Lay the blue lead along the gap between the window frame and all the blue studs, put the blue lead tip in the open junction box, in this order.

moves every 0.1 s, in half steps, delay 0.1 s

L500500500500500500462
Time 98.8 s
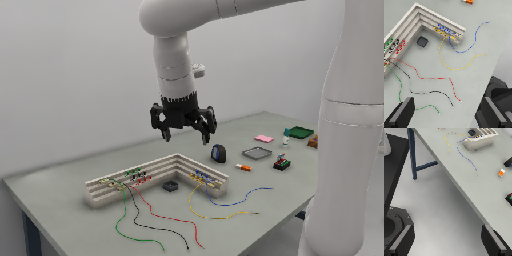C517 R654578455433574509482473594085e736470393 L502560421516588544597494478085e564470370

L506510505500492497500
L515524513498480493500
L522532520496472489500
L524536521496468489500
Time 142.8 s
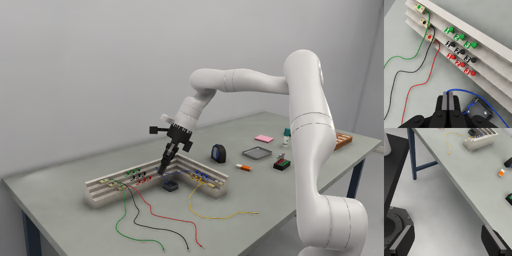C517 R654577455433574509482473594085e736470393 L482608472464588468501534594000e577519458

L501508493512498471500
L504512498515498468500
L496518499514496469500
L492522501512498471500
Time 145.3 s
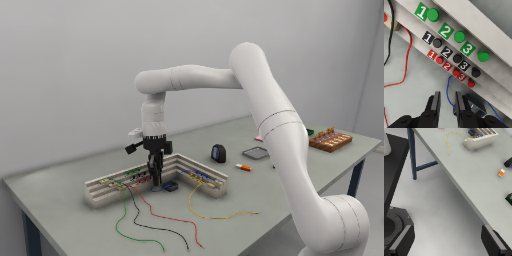C517 R654577455433574509482473594085e736470393 L479616473511599488509511599021e539517450

L509458492517504517522
L519446488520504523500
L529456480520504523500
L536458471523506526500e601420437
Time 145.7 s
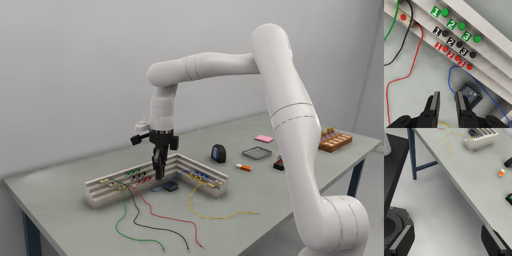C517 R654578455433574509482473595085e736470393 L482608471499600499511501599027e550505444

L541458469521506527500e612432437
L546462466521506527500e612444434
L543460466524506527500e607450424
L539464468521504524500e578450412
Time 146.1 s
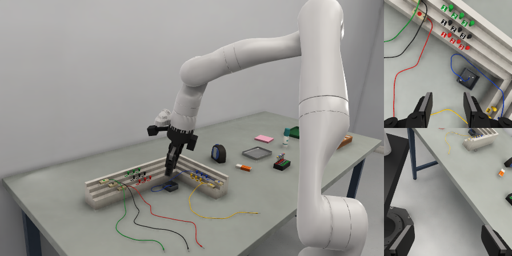C517 R654578455433574509482473595085e736470393 L491599464479596517517486598043e572490430

L533474475515502519500e547454411
L519484485508502512500
L508494494
hold
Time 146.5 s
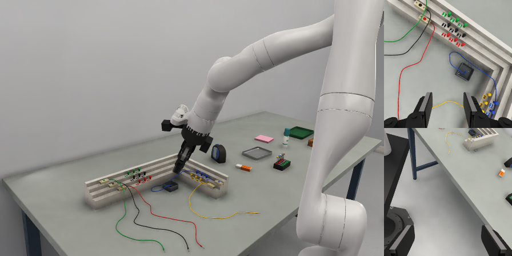C517 R654577455433574509482473595085e736470393 L497594459468591528521478595043e584480413

hold
hold
hold
hold
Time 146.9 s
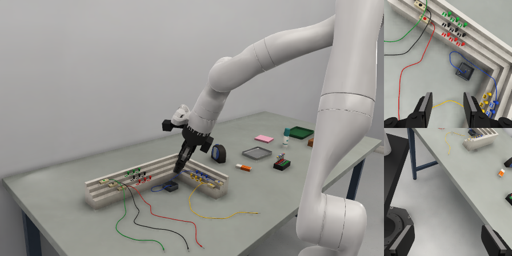C517 R654578455433574509482473594085e736470393 L497594459468591527521479595043e585480413

hold
hold
hold
hold
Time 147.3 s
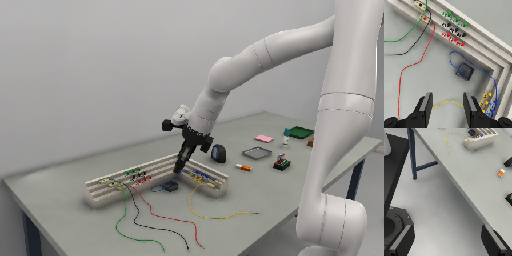C517 R654577455433574509482473594085e736470393 L497594459468591527521479596043e585480413

hold
hold
hold
hold
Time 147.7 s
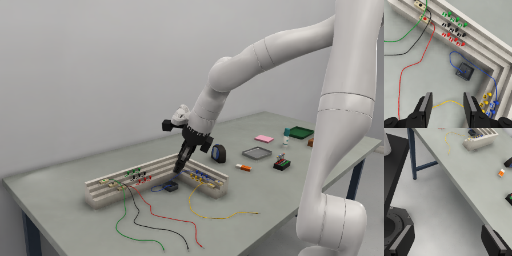C517 R654577455433574509482473594085e736470393 L497594459468591527521479596043e585480413

done
